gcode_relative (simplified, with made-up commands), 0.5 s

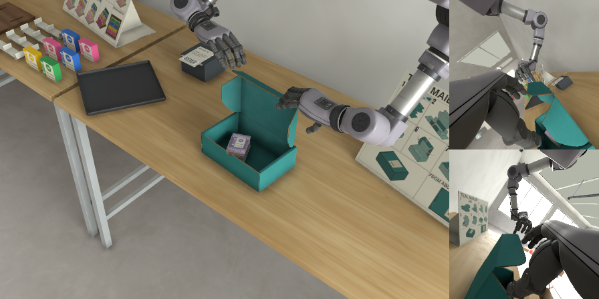R 81 -146 1090, -11 56 -82, -5 82 57, 78, tips 15 1 124, 25 94 125, 5 93 125, -15 94 121, -38 93 108. L 44 124 1075, 12 -59 -80, -16 78 -60, 78, tips 15 0 124, 25 -93 125, 5 -93 125, -15 -94 122, -38 -93 108. Base. Camera 757 937 1915, -38 -64 -67, -86 51 0

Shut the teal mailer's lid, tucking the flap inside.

T1 G91 G1 X0.0 Y0.0 Z0.0 A0.0 B0.0 C0.0 S77.5
T2 G91 G1 X-23.7 Y-39.6 Z14.1 A-1.6 B-0.4 C0.7 S78.5
